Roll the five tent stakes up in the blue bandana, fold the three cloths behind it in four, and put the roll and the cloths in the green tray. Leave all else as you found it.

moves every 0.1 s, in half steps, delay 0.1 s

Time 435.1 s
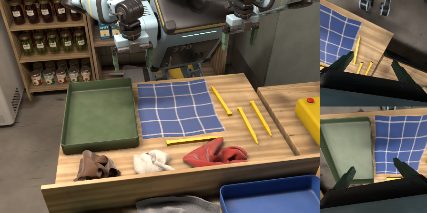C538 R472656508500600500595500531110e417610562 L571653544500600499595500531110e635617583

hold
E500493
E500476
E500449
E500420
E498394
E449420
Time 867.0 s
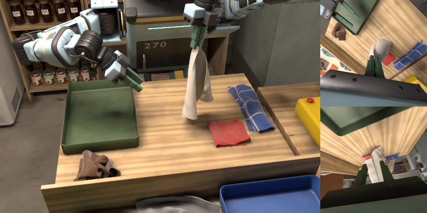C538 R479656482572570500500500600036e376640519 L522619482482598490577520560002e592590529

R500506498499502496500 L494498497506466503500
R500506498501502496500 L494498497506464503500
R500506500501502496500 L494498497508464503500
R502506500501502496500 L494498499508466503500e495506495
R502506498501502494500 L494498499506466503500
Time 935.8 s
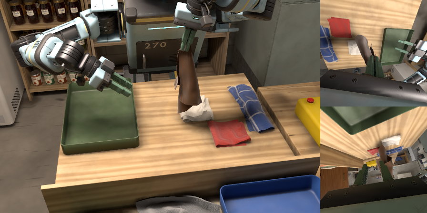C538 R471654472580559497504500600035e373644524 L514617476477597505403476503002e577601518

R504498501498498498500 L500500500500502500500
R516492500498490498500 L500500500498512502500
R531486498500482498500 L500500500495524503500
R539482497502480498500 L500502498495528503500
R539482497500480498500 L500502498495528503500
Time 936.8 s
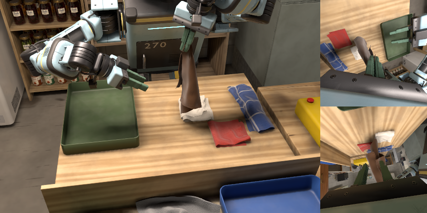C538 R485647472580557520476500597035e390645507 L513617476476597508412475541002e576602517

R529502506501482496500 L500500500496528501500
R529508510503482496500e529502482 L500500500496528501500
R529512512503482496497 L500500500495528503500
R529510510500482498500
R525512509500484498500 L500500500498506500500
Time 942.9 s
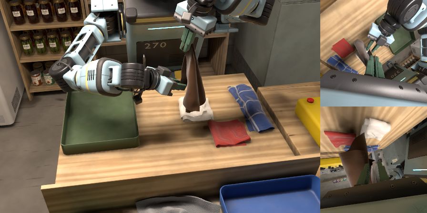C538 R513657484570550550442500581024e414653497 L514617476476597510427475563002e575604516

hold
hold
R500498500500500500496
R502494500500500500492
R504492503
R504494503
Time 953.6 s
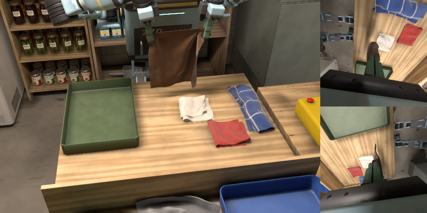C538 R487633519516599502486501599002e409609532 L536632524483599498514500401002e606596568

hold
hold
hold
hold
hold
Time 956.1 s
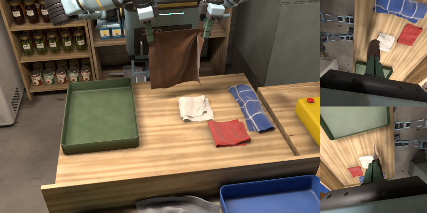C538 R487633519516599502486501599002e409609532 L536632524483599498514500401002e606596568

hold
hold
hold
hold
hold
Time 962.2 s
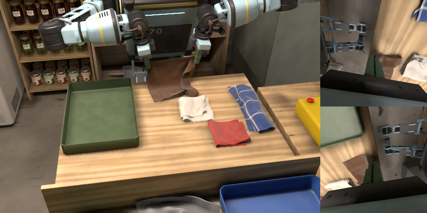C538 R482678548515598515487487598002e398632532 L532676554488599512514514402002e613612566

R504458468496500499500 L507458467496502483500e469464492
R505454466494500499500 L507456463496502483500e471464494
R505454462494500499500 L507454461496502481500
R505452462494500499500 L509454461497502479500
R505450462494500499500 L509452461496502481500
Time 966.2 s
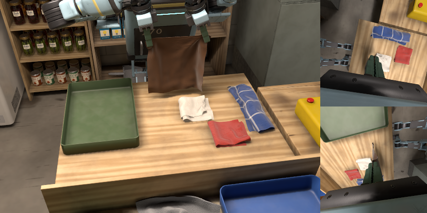C538 R486640523517599502486500599002e406613532 L538638529534594505514500401002e587588562

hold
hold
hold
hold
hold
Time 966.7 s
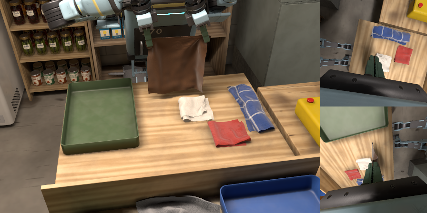C538 R486640523517599502486500599002e406613532 L538638529534594505514500401002e587588562

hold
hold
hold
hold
L500500502496486501500
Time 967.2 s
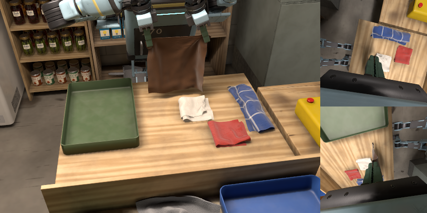C538 R486640523517599502486500599002e406613532 L538638529534594505514500401002e587588562

L498500502492472501500
L498500502490468501500
L497500504490468501500e499488510
L497500504492466503500
L497500504492466503500
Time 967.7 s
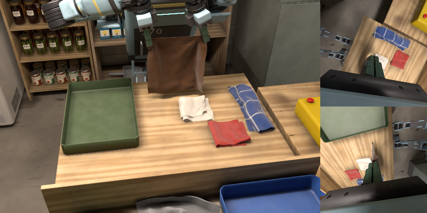C538 R486640523517599502486500599002e406613532 L538638529531595506538493408002e587586564

L498500502492468503500
L500500502490468501500
L500500502490466501500
L497500504492466501500e499486510
L498500502492468501500
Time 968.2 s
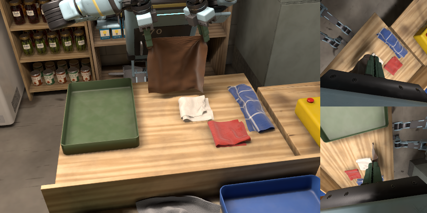C538 R486640523517599502486500599002e406613532 L537638530527596507565487425002e588584566

L498500502490468501500e506500503
L498500502492466501500e509512495
L498500502494466501500
L496500499496466501500
L496500499496466501500
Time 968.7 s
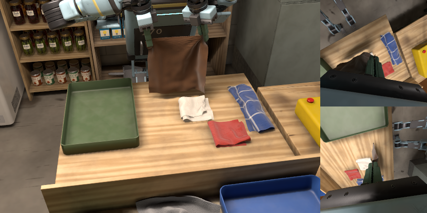C538 R486640523517599502486500599002e406613532 L536638531524597508585483450002e589585566

L498500502494466501500e504504499
L498500502494466499500e509510495
L500500500494466499500
L498500500494466499500
L498500500494466501500
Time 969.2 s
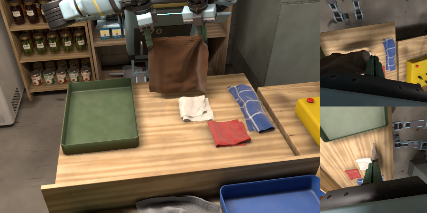C538 R486640523517599502486500599002e406613532 L535638531520597510596482481002e589585566

L498500502496466501500e506506499
L500500502496466501500e509512495
L500500500494466499500
L500500500494466497500
L500500502497466495500e503506496
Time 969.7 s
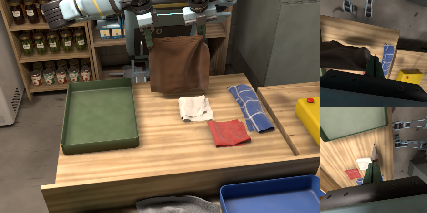C538 R486640523517598502486500599002e406613532 L534638531516598511598483512002e590586566

L502500502497466495500e505512493
L502502500497464495500
L502500502497464495500
L502500502497468495500
L502500502497480495500
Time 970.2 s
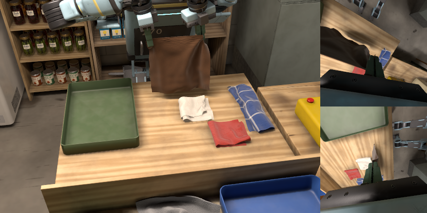C538 R487640523517598502486500599002e406613532 L533638532515598512589481542002e590586565

hold
hold
hold
hold
L506500499
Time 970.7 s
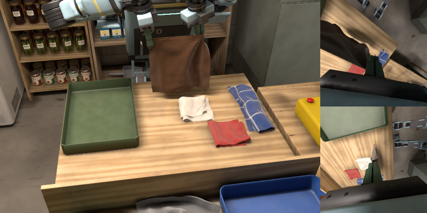C538 R487640523517598502486500599002e406613532 L532638532516598512586480547002e589586565

hold
hold
hold
R494502499 L506502499
R496512497 L504512499
R497524495 L503522496
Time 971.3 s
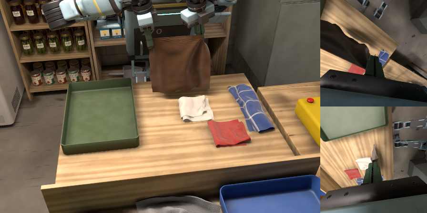C538 R487641523517598502486500599002e406613532 L532639532516598512586481547002e589586565

R497528495 L501528496
R498528498 L500528498
R498528502 L500528502502500502500
R497526504502500500500 L499528504
R497528508 L501528508499498504500e513520492
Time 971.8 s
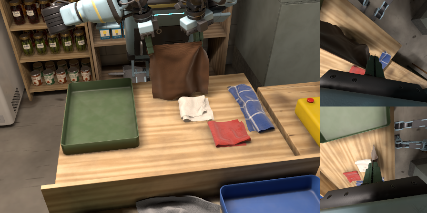C538 R487648523517598503486499599002e405617531 L532646531515598513586481547002e590589563

R496530514502500500500 L500530514e519528491
R495532522504500501500e488510502 L499532522501500504500e519526493
R492536527 L498536530
R493540533504500501500 L497538534501500504500
R493542535506500503500 L497540536
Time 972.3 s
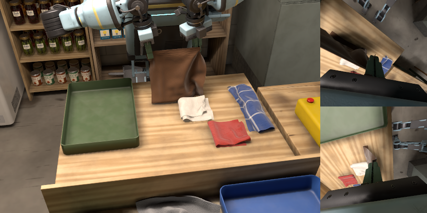C538 R486657529517598506486497599002e402621532 L530655538511599513586484548002e595595561

R493540533506500503500 L497540536502500502500
R491540533 L497540536502500502500
R491540533504500501500 L497538534504500503500
R493538535506500501500 L497536534504500503500
R493538533506500501500 L497536534502500502500
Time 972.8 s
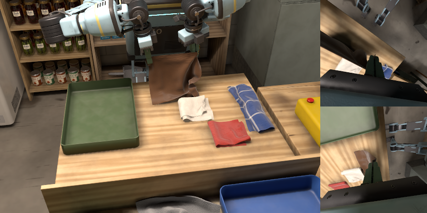C538 R485666537516598510486493599002e400626532 L529665546509598515587485548002e597598561

R494538531506500501500 L497538534502500502500
R494536531e494512503 L497536534502500502500e504506499
R494534531504500501500 L498534532502500502500
R494534529506500501500 L498532530502500502500
R494534529 L498534530502500502500
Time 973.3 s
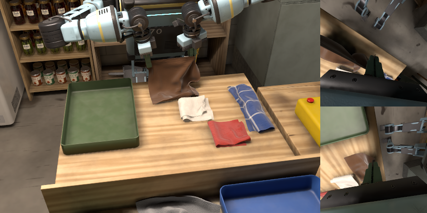C538 R483677547516598515486488598002e399632532 L528675555506598516587486548002e598601559

R494534529504500503500 L498534530502500502500
R494532527504500503500 L498530528502500502500
R495520520504500501500 L500518518
hold
L502502502
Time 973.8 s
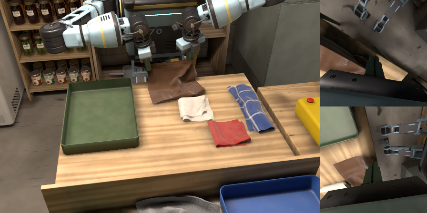C538 R483683552515597517486485598002e399635532 L527681560505598517587487548002e598604558

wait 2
R498498498 L504500499502514502500
R499498496 L507498495503528505500
R499498494502500502500 L509496493503534505500
R499496494 L509496493503536505500
R501496496502500500500 L507498495505536505500e502508498
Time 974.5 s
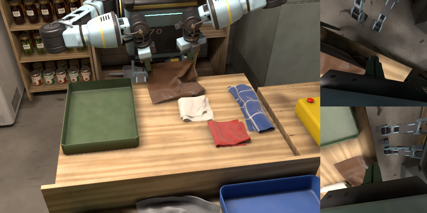C538 R483682551515597518486484598002e399635532 L528680560505598518595489530002e599607558

R501496496 L507498495506536503500
R501496496502500500500 L507496493503536505500
R501496494 L505496493503534505500
R501498494 L505498493503534505500
R501498494502500500500 L505498495503534505500
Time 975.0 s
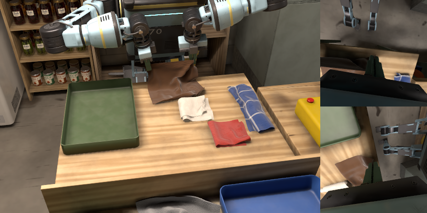C538 R483681550515597519486483598002e399635532 L530679558508598520600492498002e600609557

R501496496 L505496493503534505500
R501496496 L507496493503534505500
R501496496502500500500 L505498495503534505500e500506498
R501498494 L505498493503534505500
R503498494 L505498493505536505500
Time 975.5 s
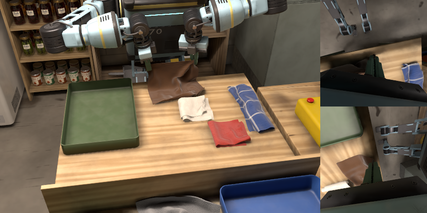C538 R483680548515597521487481597002e399635532 L531679556510597520594497466002e600612556

R503498494 L505498493507536505500
R503498492502500500500 L505498493507536505500
R501498492 L505498491507536505500e496502497
R501500494 L505498491507534505500e496502497
R501498494 L505498491507534505500
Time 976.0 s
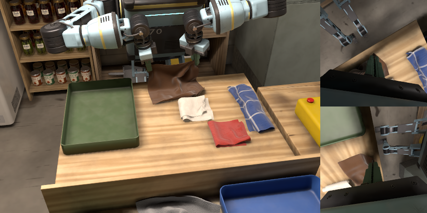C538 R484680547514597522486480597002e400635531 L532678554513597523579504439002e600614555

R503498492502500500500 L505500491507536505500
R503500492 L505500491507536505500
R501500494502500500500 L505498491507536505500
R501498494 L505498491507536505500
R503498492 L505500491505536505500
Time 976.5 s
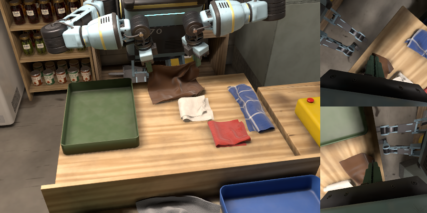C538 R484680545514596523487479597002e400635531 L534678552516595525555512417002e600617554

R503498492502500500500 L505500491505536505500
R501498494 L505498491507534505500
R501500494 L505498493508532503500
R501500496 L503500494504520503500
R500500498 L500500498
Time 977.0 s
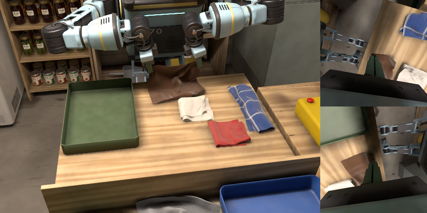C538 R485679543514596524487478597002e401635531 L535677549521595525523520405002e599620553

Le500490502
hold
hold
hold
R504504488504500501500 L504504488508514501500
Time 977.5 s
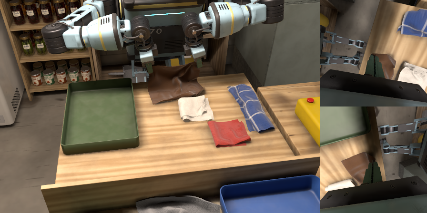C538 R485679543514596524487478597002e401635531 L535677549521595525522520405002e598619553

R505508476508500501500 L507508477514526504500
R506510469508500501500 L508510469514530504500
R506510469508500501500 L508510469514530504500e485504492
R506512473508500501500e511504495 L508510471514530504500e483490494
R506512475508500501500 L508512473512530504500e487494494
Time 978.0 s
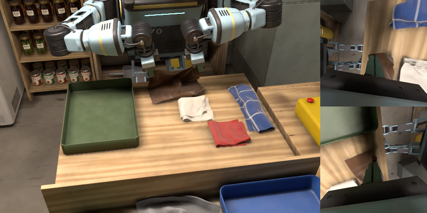C538 R486681537513595529487472595002e403637530 L537679543524592530501531405002e596622551

R506514473506500501500 L507516477511528506500e489510492
R505520476506500501500 L507520479513526506500e487508492
R505520478506500501500 L505520478513526506500e485496494
R505520478506500501500 L503520478511524508500e487504492
R505524478506500501500 L505522480511524508500e491514493
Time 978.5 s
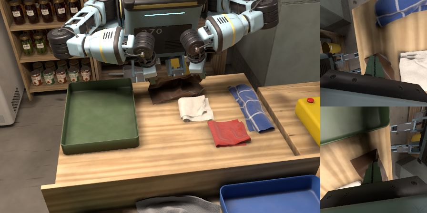C538 R488686529512593536487466593002e407640528 L539684536528589535473542413002e592622549

R505522478506500501500 L506522483511524508500
R502524482506500501500 L504522484511522508500
R502524484506500501500 L502524486511522508500
R504524484506500501500 L500526488511522510500
R504522486506500501500 L502524488511520510500
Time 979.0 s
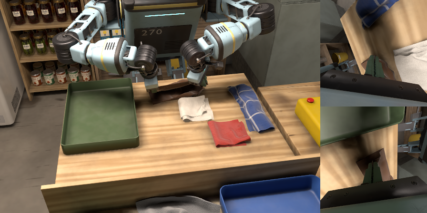C538 R489692525512591541487461591002e410644528 L540690532530588538454548425002e590627547

R501522490 L501520490507514507500
R501518494 L501518494503508505500
R501514494 L500516498502506502500
R501512496 L500512498502506502500
R500508498 L500508498
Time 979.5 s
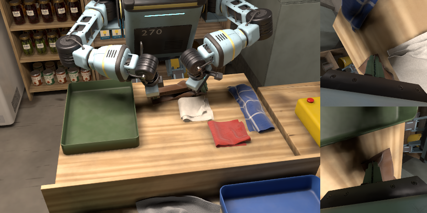C538 R489698522511590543487458590002e412647527 L540695530529587540443549434002e588632546

hold
hold
hold
R500502500502500500510 L500500500500500500510
R500502500502500500507 L500500500500500500507
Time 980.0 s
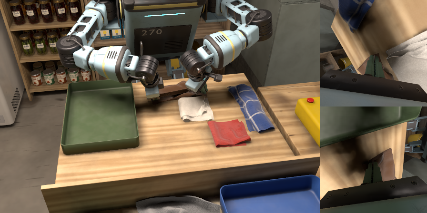C538 R489698522511590543487458590002e412647527 L540696529529587540442549435002e588632546

hold
hold
L500500500500500500497
hold
L500500500500500500506
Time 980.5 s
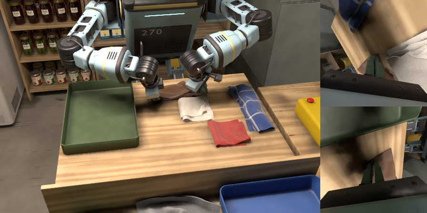C538 R489699522511589544487458590008e412647527 L540696529529587539442549435002e588632546

hold
hold
hold
R500498500500500500506 L500500500500500500508
R498498498 L500498500
R499496496500500500508 L498496498
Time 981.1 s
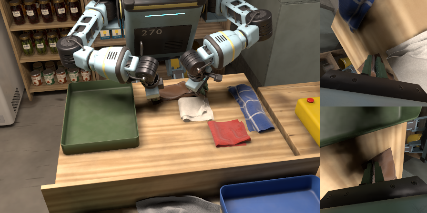C538 R489698522511589544487458590014e412647527 L540696529529587539442549435014e588632546

R499492494 L497492494
R499486492 L495488491500500500504e492484499
R499484490 L495484489e490478499
R499480490500500500503 L495480489e490478499
R497478490 L491478489e488480498
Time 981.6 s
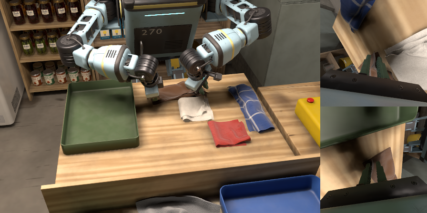C538 R489696520511589544487458590019e413645527 L539693527529587539442549435018e586628546

R496472487 L492474487e486478498
R494470487 L491474489e486478498
R489474490498504502503 L491476493498494502503
R483476492495512503500 L490480497493482505500
R478476495493516505500 L490482501491472509505
